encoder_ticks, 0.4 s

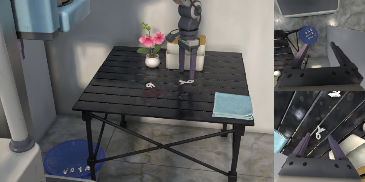R joints 38 86 56 0 38 17, 702 -519 485, 0 0 -100, 82 57 0, 64. L joints -26 49 144 0 -13 26, 496 79 599, 0 0 -100, 0 100 0, 80. Torso joints 546. Camera -544 -572 1063, 87 17 -47, 19 -98 -1
2484,3024,2685,2046,2482,2239,64,1753,2607,3685,2046,1899,2346,80,546

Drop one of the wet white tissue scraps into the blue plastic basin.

2486,3093,2614,2046,2485,2238,64,1753,2608,3685,2045,1899,2346,80,546
